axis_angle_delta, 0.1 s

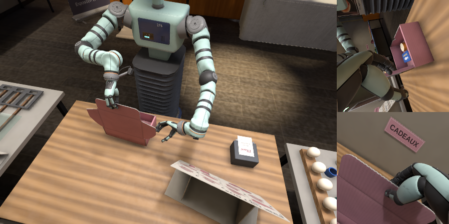R 586 -3 1074, 20 26 -95, 98 0 20, 0, tips 13 36 102, 18 45 104, 2 45 103. L 598 213 953, 52 -57 -64, 74 68 0, 46, tips 13 -10 105, 18 -69 105, 4 -69 105. Base. Camera 1020 353 1689, -60 -16 -78, -29 96 4

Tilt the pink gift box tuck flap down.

right position: -1.1 -0.1 -0.2; rotation: 0.03 -1.00 0.00 9.5; thumb: 0.3 2.4 -1.4; index: -0.2 -1.8 -1.0; middle: 0.1 -0.7 -0.3
left position: 0.0 0.0 0.0; gripper: 4.7; thumb: 0.0 0.0 0.0; index: 0.0 0.0 0.0; middle: 0.0 0.0 0.0
base: 0.0 0.0 0.0
